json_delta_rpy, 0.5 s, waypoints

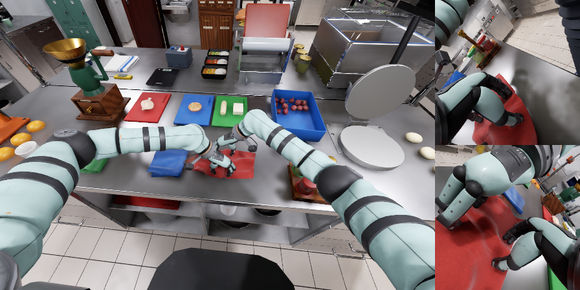R 528 25 873, 0 0 -100, 3 100 1, 39, tips 12 11 105, 18 63 105, 4 62 105. L 434 27 873, 0 -1 -100, 3 100 -1, 39, tips 12 -11 104, 18 -62 105, 3 -63 105. Base. Head 6 46. Camera 108 8 1424, 64 7 -76, 10 -100 -1

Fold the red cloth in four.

{"right": {"position": {"x": 0.2, "y": -0.7, "z": -3.6}, "rotation": {"roll": 0.1, "pitch": 0.1, "yaw": 0.0}, "grip": 0.27, "thumb": {"thumb_x": 0.6, "thumb_y": 7.9, "thumb_z": 0.0}, "index": {"index_x": 0.0, "index_y": -10.8, "index_z": 0.1}, "middle": {"middle_x": 0.0, "middle_y": -9.5, "middle_z": -0.1}}, "left": {"position": {"x": 0.1, "y": 0.4, "z": -3.7}, "rotation": {"roll": -0.1, "pitch": 0.2, "yaw": 0.0}, "grip": 0.31, "thumb": {"thumb_x": 0.6, "thumb_y": -7.4, "thumb_z": 0.0}, "index": {"index_x": 0.0, "index_y": 7.5, "index_z": 0.0}, "middle": {"middle_x": 0.0, "middle_y": 7.4, "middle_z": 0.3}}, "base": {"forward": 0.0, "left": 0.1, "turn_left": 0.0}, "head": {"pan": 0.1, "tilt": 0.0}}
